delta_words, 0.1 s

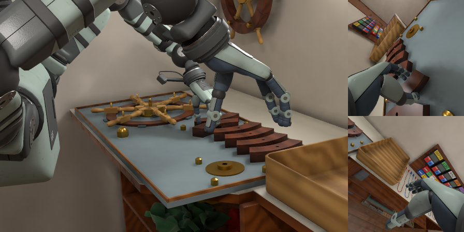R 85 198 658, 0 100 1, 98 0 20, 81, tips 13 -10 103, 18 89 104, 3 90 105, -11 90 102. L 61 393 1319, 0 100 1, -61 -1 79, 43, tips 12 -11 104, 19 -66 105, 5 -66 105, -8 -34 55. Base. Camera 438, -2 27 96, 100 7 0

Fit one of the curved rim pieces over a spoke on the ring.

R right 0 L down 9 tipaway 0 close 1t500500500i500500500m500500500r500499500 B500500500
